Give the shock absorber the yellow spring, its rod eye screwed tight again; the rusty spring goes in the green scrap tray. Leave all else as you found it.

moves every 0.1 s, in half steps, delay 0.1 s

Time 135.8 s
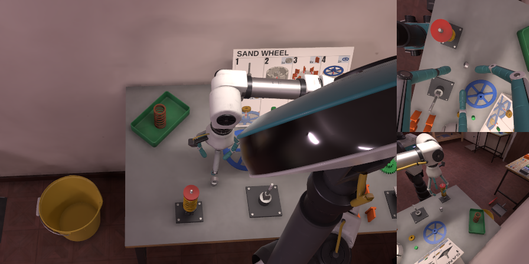C560 R530801398500600499507501600057t500465699i530517699m470517700e617735406

R513570520503474499500
R504600506503470499500e515546506
R500620500500466500500e509550506
R499628497500466500500
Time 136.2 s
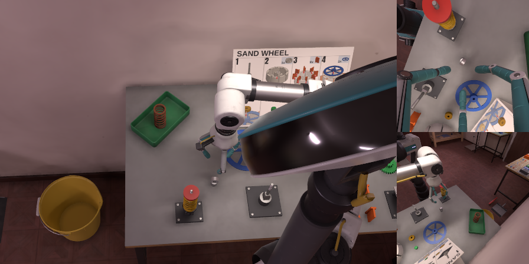C560 R533813402500600500492500600057t500465699i530517699m470517700e621741406

R500626496500466500500
R500610496502470501500
R500584496502478501500
R500554496502486501500
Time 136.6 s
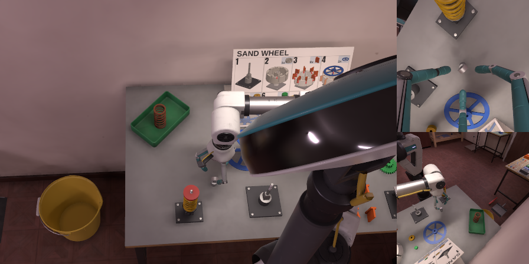C560 R533831402500600500475501597057t500465699i530517699m470517700e621750408

R500528496
hold
hold
hold
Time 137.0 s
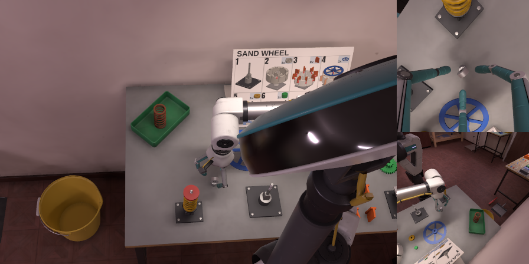C560 R533839402500600500469500595057t500465699i530517699m470517700e621753408

hold
R499514497t500504500i496498500m505497500
R499530497
R499548497t500504500i496498500m505497500
R498554499t500504500i496498500m504498500
